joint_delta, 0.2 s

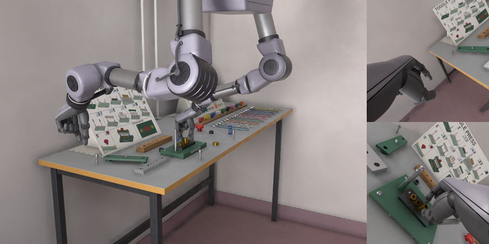R joints -26 -5 98 -8 -33 -11, 309 -259 59, 3 -17 -98, 99 16 0, 3, tips 15 34 124, 21 59 125, 5 45 63, -12 43 55, -28 40 51. L joints -23 22 119 31 -57 -4, 353 300 181, -4 -14 -99, -97 26 0, 15, tips 15 -25 124, 22 -67 126, 5 -44 74, -11 -40 66, -27 -38 59. Torso joints 674. Base. Camera -474 1121 496, 49 -84 -23, -87 -50 0

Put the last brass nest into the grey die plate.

R503501491499505502497t501506499i500493498m500500500r500499501l500500500 Lt500500500i500500500m500500500r500500500l500500500
